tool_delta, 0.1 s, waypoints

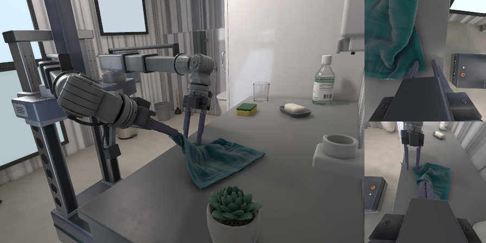R -45 208 535, 57 56 59, 75 -8 -65, 2. L 7 298 686, -21 94 -27, -90 -7 43, 36. Camera 1183, -3 32 95, 100 8 0

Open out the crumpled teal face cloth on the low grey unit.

R500500500500499501503 L498499511507476498500
